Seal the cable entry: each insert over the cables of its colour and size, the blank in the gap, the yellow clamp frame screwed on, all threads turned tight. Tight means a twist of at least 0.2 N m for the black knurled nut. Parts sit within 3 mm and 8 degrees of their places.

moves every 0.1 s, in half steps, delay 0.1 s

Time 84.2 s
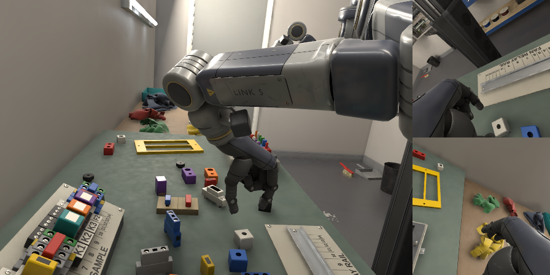C516 R552529532500600500406500535096t515488623i521606624m504606625r487607622l472604602e635528520 L524567363500600501406501466026t515481624i515425625m506456574r490460566l478461560e547504303

Le495504504
hold
L503498500500500500500
L501502498t500497500i500504500
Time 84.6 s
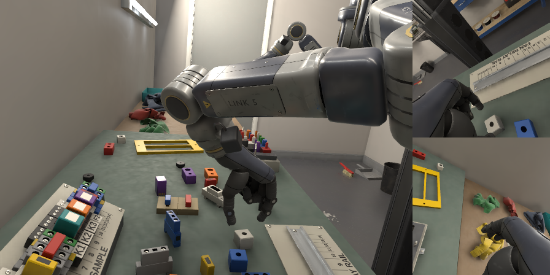C516 R552529532500600500406500535096t515488623i521606624m504606625r487607622l472604602e635528520 L523569362500600500405500469026t515481624i515425625m506456574r490460566l478461560e547504303

L500514500500502500500t501494499i501506499
L499526502t500497500i500503500
L499528502500502500500t501494499i501506499
L502526501t500500501i500501501
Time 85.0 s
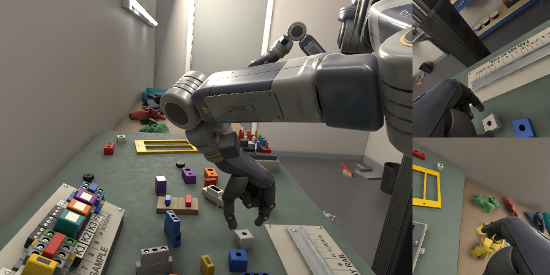C516 R552529532500600500406500535096t515488623i521606624m504606625r487607622l472604602e635528520 L523573362500600500404500470020t515477624i515429625m506456574r490460566l478461560e546505304

L502526501t500498500i500503500
L503524500t499498501i499503501
L501514498t499496500i499505500
Lt500496500i500505500
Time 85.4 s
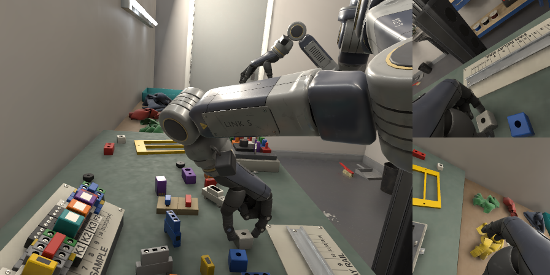C516 R552529532500600500406500535096t515488623i521606624m504606625r487607622l472604602e635528520 L523579363500600500404500471016t515475624i515432626m506456574r490460566l478461560e546509305

Lt500495500i500504500
L503494500t501493499i501508498
L503472500t501485496i502516495m500500497r500500497l501500497
L502444501t502479493i504523492
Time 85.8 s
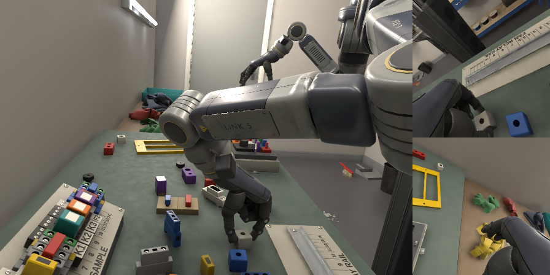C516 R552529532500600500406500535096t515488623i521606624m504606625r487607622l472604602e635528520 L523578363500600500404500471013t515473625i515435626m507456574r490460566l478461560e546508305

L504420508i504521492m500500497r500500497e492464491
L506410522t502478493i504522492m500500497r500500497l501499497e482462494
L512428551500502500500m500500497r500500497e463482510
L520456580500506500500m500500497e442502527
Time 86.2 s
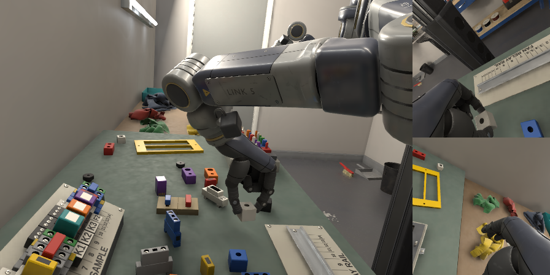C516 R552529532500600500406500535096t515488623i521606624m504606625r487607622l472604602e635528520 L523563365499600500404500471011t515472624i516436625m507456570r490460562l479461556e544502304

L523480597500506500500m500500497r500500497l500500498e429512542
L523492602501504498500
L525496604501504498500m500500497r500499497l500500498
L525498601500506500500
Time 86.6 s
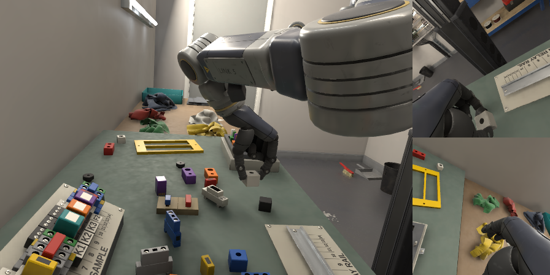C516 R551529532500600500406500535096t515488623i521606624m504606625r487607622l472604602e635528520 L528557385500600500403500475011t515472624i516436625m507456567r490460559l479460553e530504312

L525498601502506501500m500500497l500499499e428516579
L525498601502504501500e434510585
L523498600502504501500t503478493m500499498r499499499l500499499e441510593
L522498601503504500500e449510599
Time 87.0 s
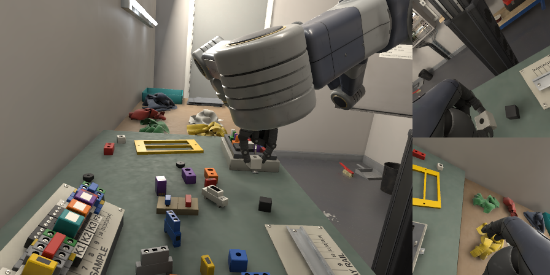C516 R552529532500600500406500535096t515488623i521606624m504606625r487607622l472604602e635528520 L534557410500600499402500479011t515472624i516436625m507456563r490459557l479459552e511508336

L522496601503504500500e455506604
L523496600502506501500r500498499l500499499e463502607
L523498600502506501500e473500610
L525498601502504501500e481496608
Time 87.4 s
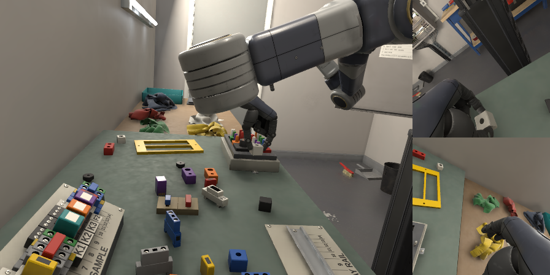C516 R552529533500600500406500535096t515488623i521606624m504606625r487607622l472604602e635528520 L539556432500600500401500483012t515472624i516436625m507455562r490457556l478458551e503509359

L525496601502504501500e490494607
L524496598502506501500e499492609
L523496600503506500500e508492606
L523496600503504500500e515486604
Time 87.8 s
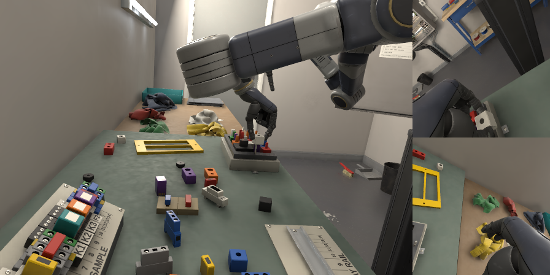C516 R552529533500600500406500535096t515488623i521606624m504606625r487607622l472604602e635528520 L544556455499600500401499487012t515472624i516436625m507455562r490457556l478458551e503507384

L524498598500504500500e524484605
L523498597502506501500e532482604
L523496597503506500500e542484601
L521496596503504500500e550482597
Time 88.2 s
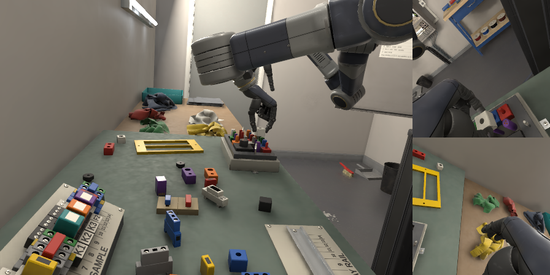C516 R552529533500600500406500535096t515488623i521606624m504606625r487607622l472604602e635528520 L549555477500600500400500491012t515472624i516436625m507455562r490457556l478458551e510503406

L518504579502504501500e550484580
L514508555e543490560
L507506528e524496531
hold
